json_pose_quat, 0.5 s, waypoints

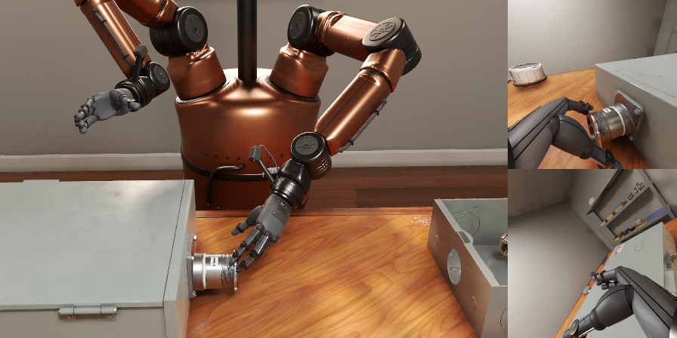R 498 -259 292, 95 32 5, 32 -94 -11, 81, tips 13 -10 103, 18 89 104, 3 90 105, -11 90 102. L 623 -32 82, 1 -71 -71, -100 -2 0, 81, tips 13 11 103, 20 -90 104, 4 -93 104, -8 -34 55. Camera 1448 -24 634, -90 3 -44, 3 100 0
{"right": {"position": [0.498, -0.259, 0.292], "rotation": [0.155, -0.685, -0.075, -0.708], "gripper": 0.081, "thumb": [0.013, -0.010, 0.103], "index": [0.018, 0.089, 0.104], "middle": [0.003, 0.090, 0.105], "ring": [-0.011, 0.090, 0.102]}, "left": {"position": [0.623, -0.032, 0.082], "rotation": [0.269, 0.659, -0.647, 0.273], "gripper": 0.081, "thumb": [0.013, 0.011, 0.103], "index": [0.020, -0.090, 0.104], "middle": [0.004, -0.093, 0.104], "ring": [-0.008, -0.034, 0.055]}}

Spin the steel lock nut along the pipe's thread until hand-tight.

{"right": {"position": [0.497, -0.259, 0.292]}, "left": {"position": [0.565, -0.031, 0.075], "rotation": [0.270, 0.658, -0.648, 0.272], "middle": [0.006, -0.084, 0.106]}}
